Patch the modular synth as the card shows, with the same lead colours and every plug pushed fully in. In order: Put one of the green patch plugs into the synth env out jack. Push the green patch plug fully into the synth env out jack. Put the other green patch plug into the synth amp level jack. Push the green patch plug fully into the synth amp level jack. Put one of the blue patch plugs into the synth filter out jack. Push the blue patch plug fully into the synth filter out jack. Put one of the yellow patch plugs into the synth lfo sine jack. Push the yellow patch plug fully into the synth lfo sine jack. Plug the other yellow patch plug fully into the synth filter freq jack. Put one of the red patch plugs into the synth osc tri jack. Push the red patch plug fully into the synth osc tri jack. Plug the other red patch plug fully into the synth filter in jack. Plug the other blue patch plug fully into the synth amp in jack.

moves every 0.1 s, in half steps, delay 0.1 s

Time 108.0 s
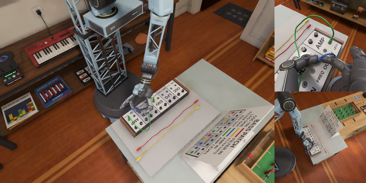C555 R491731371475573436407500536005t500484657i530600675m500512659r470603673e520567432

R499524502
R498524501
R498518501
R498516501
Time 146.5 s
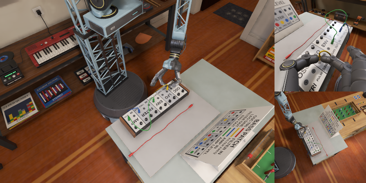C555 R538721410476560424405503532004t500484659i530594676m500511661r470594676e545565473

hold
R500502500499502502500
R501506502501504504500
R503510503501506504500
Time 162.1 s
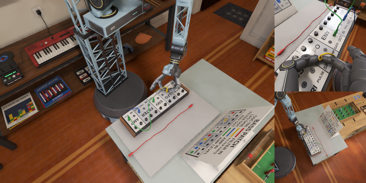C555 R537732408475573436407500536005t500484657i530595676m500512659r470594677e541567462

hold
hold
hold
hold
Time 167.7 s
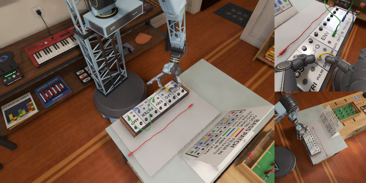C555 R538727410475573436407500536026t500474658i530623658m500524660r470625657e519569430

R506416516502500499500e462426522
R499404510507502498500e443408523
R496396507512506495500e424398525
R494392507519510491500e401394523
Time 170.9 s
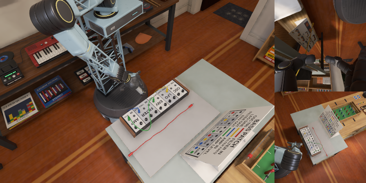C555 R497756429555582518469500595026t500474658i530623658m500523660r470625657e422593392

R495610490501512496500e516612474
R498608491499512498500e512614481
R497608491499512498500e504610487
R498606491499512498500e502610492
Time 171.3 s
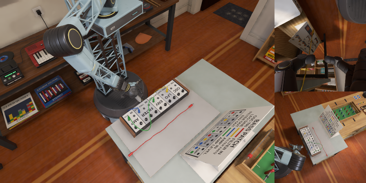C555 R496778427558580514476500597026t500474658i530623658m500523660r470625657e422616388

R498606491501512496500
R501604490501512496500
R503606490500514494500
R509602492500516492500e480616519
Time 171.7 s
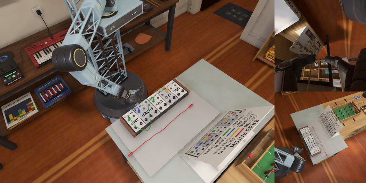C555 R496800425562577510485500599026t500474658i530623658m500523660r470625657e419640389

R512594493500518492500e478614525
R519580493500518492500e482600526
R525564495498516491500e491582524
R522548496498514493500e494564521
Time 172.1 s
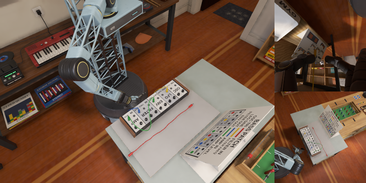C555 R500817423568573503496499600026t500474658i530623658m500523660r470625657e414661395

R516534496499510496500
R509522498499508496500
R506514500
hold
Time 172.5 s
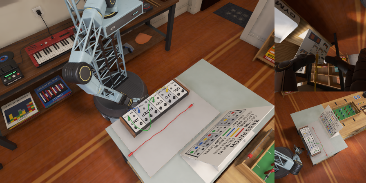C555 R503823423571571499502500600026t500474658i530623658m500523660r470625657e413669397

hold
hold
R500500500
hold
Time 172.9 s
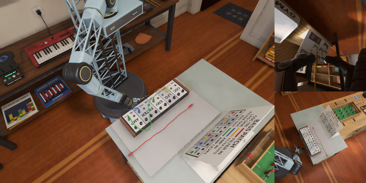C555 R503823423571571499502500600026t500474658i530623658m500523660r470625657e414669397

hold
hold
hold
Re519494493
Re541490487
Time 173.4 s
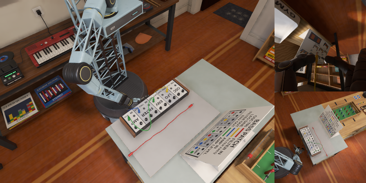C555 R503823423571571499502500600026t500474658i530623658m500523660r470625657e415669397

R500500500e550486486
Re552486486
Re552488488
Re553490489
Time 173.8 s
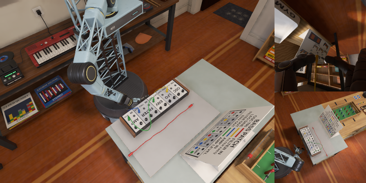C555 R503823423571571499502500600026t500474658i530623658m500523660r470625657e425666394

R500500500e553490491
Re554492493
R509504497e564492494
R529506488e563498498
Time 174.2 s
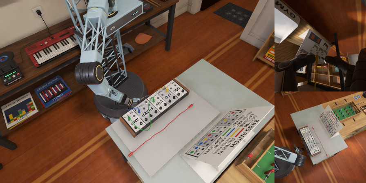C555 R503823423571571499502500600026t500474658i530623658m500523660r470625657e437664392

R544506486
R545504488
R541502496
R534500498
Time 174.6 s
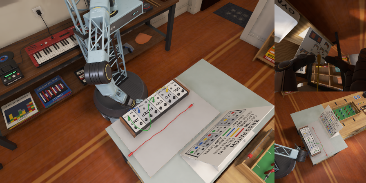C555 R511824420571571499502500600026t500474658i530623658m500523660r470625657e445665393

R525500499
R516500501
hold
hold
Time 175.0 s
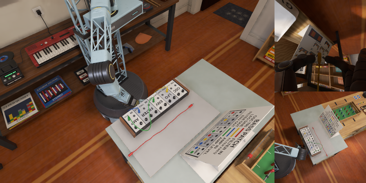C555 R516824420571571499502500600026t500474658i530623658m500523660r470625657e448665393

R500500500
hold
hold
R501490511
R502476528
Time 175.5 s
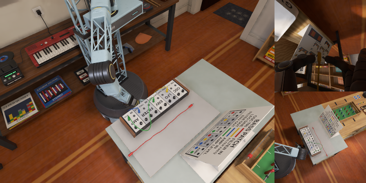C555 R516823421571571499502500600026t500474658i530623658m500523660r470625657e448665393

R509466540e506480493
R517464541e510482495
R525472535
R534484527
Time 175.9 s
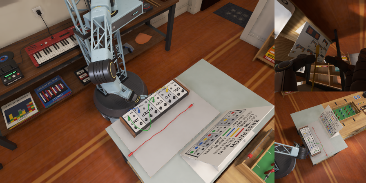C555 R519817428571571498502500600026t500474658i530623658m500523660r470625657e451661392

R537494517
R534498504
R525500499
R516500496
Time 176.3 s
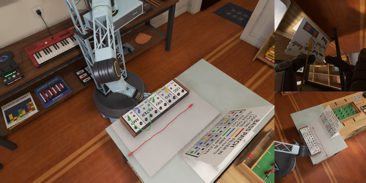C555 R526816430571571499502500600026t500474658i530623658m500523660r470625657e456661392

R509500498
hold
hold
hold
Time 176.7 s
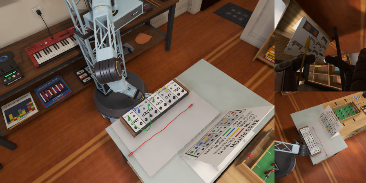C555 R527816430571571499502500600026t500474658i530623658m500523660r470625657e457661392

hold
R495488494
R492478491e488478492
R494478492e488478492
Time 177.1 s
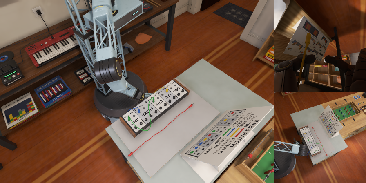C555 R526814429571571499502500600026t500474658i530623658m500523660r470625657e456659391

R500488494
hold
R500498500
hold
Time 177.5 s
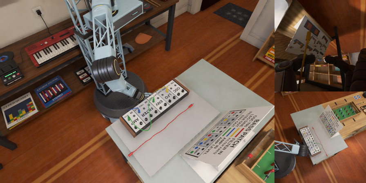C555 R526812428571571499502500600026t500474658i530623658m500523660r470625657e455657391

hold
hold
R497488495
R494478492
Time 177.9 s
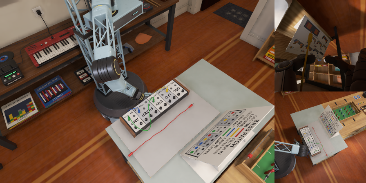C555 R526812428571571499502500600026t500474658i530623658m500523660r470625657e455656391

R497478491
R500488494
hold
R500498500
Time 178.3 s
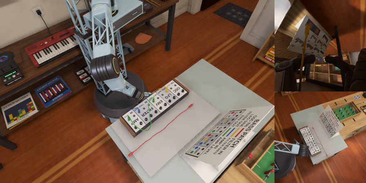C555 R526809427571571499502500600026t500474658i530623658m500523660r470625657e455653390

hold
hold
hold
R497490497
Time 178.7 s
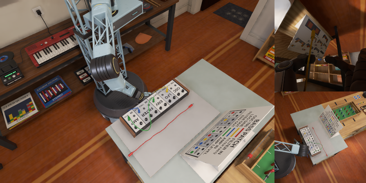C555 R526808427571571499502500600026t500474658i530623658m500523660r470625657e455653390

R493480494
R494478492
R498486493
hold
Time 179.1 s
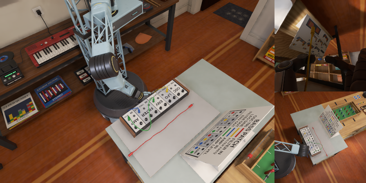C555 R525805426571571499502500600026t500474658i530623658m500523660r470625657e454649389

hold
hold
R497488497e490490497
R494480492e489478495
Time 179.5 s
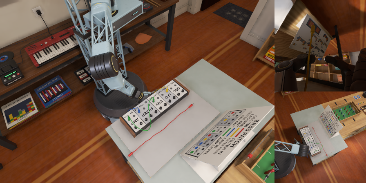C555 R524804425571571499502500600026t500474658i530623658m500523660r470625657e454648389

R496480493e491478495
R500488494
hold
hold
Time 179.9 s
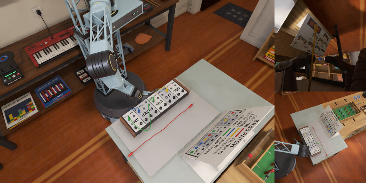C555 R524801424571571499502500600026t500474658i530623658m500523660r470625657e452645388

hold
R495488494
R492480491
R492480491
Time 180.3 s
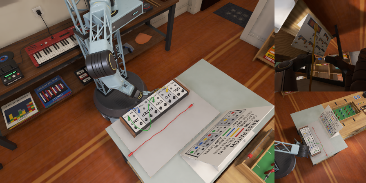C555 R523799423571571499502500600026t500474658i530623658m500523660r470625657e452643388

R497488495
hold
hold
hold
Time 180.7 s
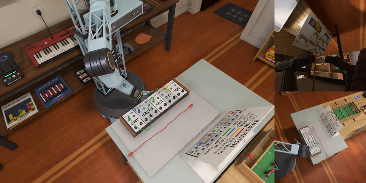C555 R523798422571571499502500600026t500474658i530623658m500523660r470625657e451642388

R499496496
R499494489
R499494489
R502498494
hold
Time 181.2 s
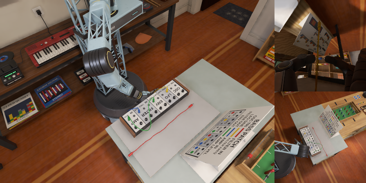C555 R523797421571571499502500600026t500474658i530623658m500523660r470625657e451640387

hold
hold
R499488498
R499480496e490482497
R502480494
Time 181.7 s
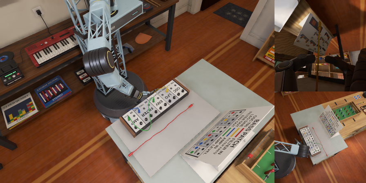C555 R523795421571571499502500600026t500474658i530623658m500523660r470625657e450638387

R503490497
hold
hold
hold
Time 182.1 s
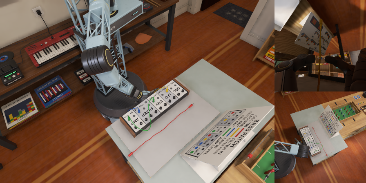C555 R523794420571571499502500600026t500474658i530623658m500523660r470625657e450637387

R496498499t500501500m500499500
R492498500t500505500m500496500
R492498500
Rm500496500
Rt500503500m500496500
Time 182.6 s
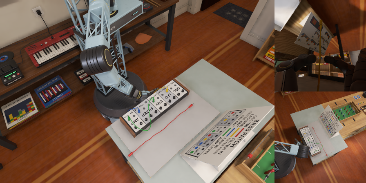C555 R522793420571571499502500600019t500478658i530623658m500520660r470625657e449637387

Rt500503500m500496500
Rt500503500m500496500
Rt500504500m500496501
Rt500504500m500496501
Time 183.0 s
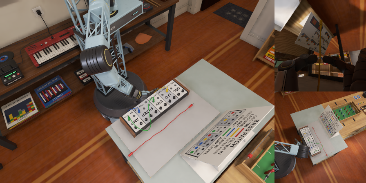C555 R522793420571571499502500600012t500481658i530623658m500516660r470625657e449637387

Rt500504500m500495500
Rt500504500m500494500
Rt500504500m500494500
Rt500505500m500496500
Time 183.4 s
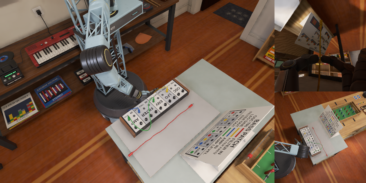C555 R522793420571571499502500600001t500485658i530623658m500510660r470625657e449637387

Rt500505499
Rt500500499m500503499
Rt500495499m500507499
Rt500491500m500510499
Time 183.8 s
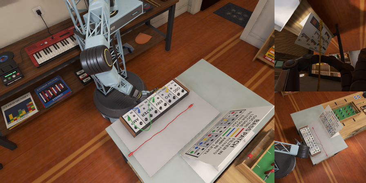C555 R522793420571571499502500600000t500488658i530623658m500510660r470625657e449637387

Rt500489500m500511500
Rt500490500m500510500
hold
Rm500503500
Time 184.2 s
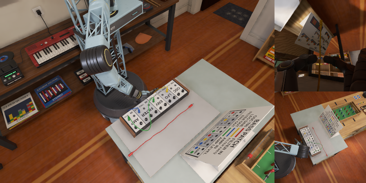C555 R522793420571571499502500600022t500477658i530623658m500522660r470625657e449637387

hold
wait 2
R501484498
R502468499
R507466498
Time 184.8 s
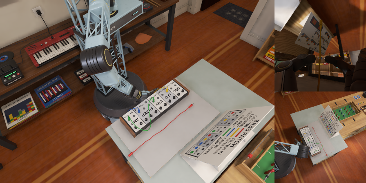C555 R522791420571571499502500600026t500474658i530623658m500523660r470625657e449634387

R510476501
R510488501
R509496498
R506500500
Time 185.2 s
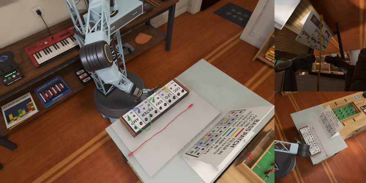C555 R524787420571571499502500600026t500474658i530623658m500523660r470625657e451630387

hold
hold
hold
R504502501t500505500m500497500
R507502504t500507500m500495500
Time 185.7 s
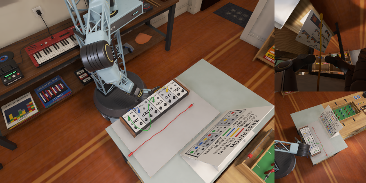C555 R524787419571571499502500600026t500474658i530623658m500523660r470625657e452631387

Rt500506500
Rt500504500m500495500
Rm500495500
Rt500503500m500495500
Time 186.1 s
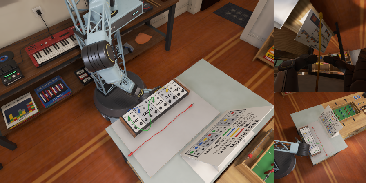C555 R525787420571571499502500600014t500481658i530623658m500518660r470625657e452631387

Rt500503500m500495500
Rt500504500m500495500
Rt500504500m500495500
Rt500504499m500495500
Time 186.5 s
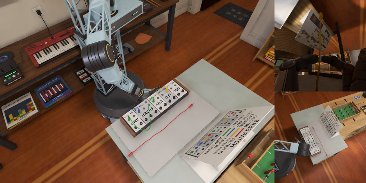C555 R525787420571571499502500600004t500484658i530623658m500512660r470625657e452631387

Rt500505499m500496500
Rm500497500
Rt500504500
Rt500500499i500501499m500498499r500499501
Rt500501499i500499500m500496498r500497503
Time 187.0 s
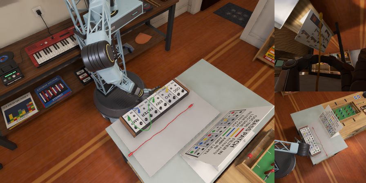C555 R525787420571571499502500600000t500488658i530623658m500508661r470625657e452631387

Rt500497499i500500499m500501499r500498502
Rt500491501i500503497m500509500r500499500
Rt500488500i500503497m500515500r500502498
Rt500489500i500503497m500514500
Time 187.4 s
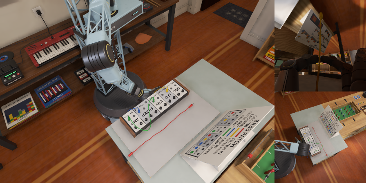C555 R525787420571571499502500600011t500481658i530620661m500515660r470623658e452631387

Ri500503497
Ri500503497
Ri500503497m500501500
Ri500503497
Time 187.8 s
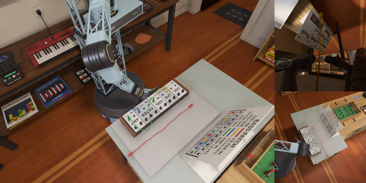C555 R525787420571571499502500600026t500474658i530617664m500524660r470625656e452631387

hold
hold
Ri500506495
hold
hold
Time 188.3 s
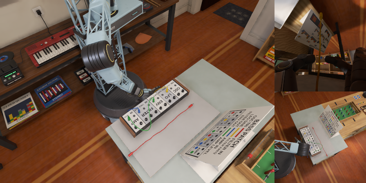C555 R525787420571571499502500600026t500474658i530617663m500524660r470625656e452631387

R475510501i500505496e475512499
R449520504i500505496e459520498
R432534505i500505496e450534500
R436546506i500504496e449544502
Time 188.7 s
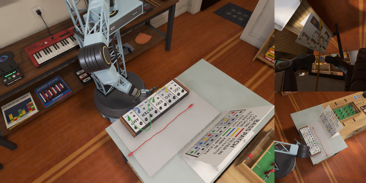C555 R517791420571571499502500600026t500474658i530622660m500524660r470625657e446634386

R446568505e458566506
R458580500e470576510
R473586500e484576512
R481584501e492574514
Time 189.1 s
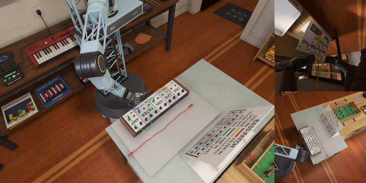C555 R508806421571570499501500600026t500474658i530624657m500524660r470625657e439649388

R489576501e497568516
R492568500e497560516
R496552501
R498540501
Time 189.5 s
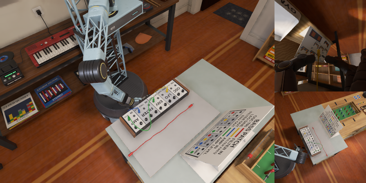C555 R506820421571570499501500600026t500474658i530624657m500524660r470625657e438662392

R500526500
R500516500
hold
hold
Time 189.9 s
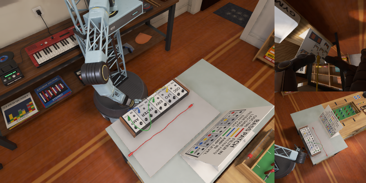C555 R506824421571571499502500600026t500474658i530624657m500524660r470625657e439665393

hold
R515500498
R531500495
R539500495
R534500498e537500501
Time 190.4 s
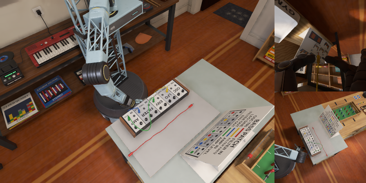C555 R510824420571571499502500600026t500474658i530624657m500524660r470625657e442665393

R527500500e537498501
R521500500
R515500500
R508498500
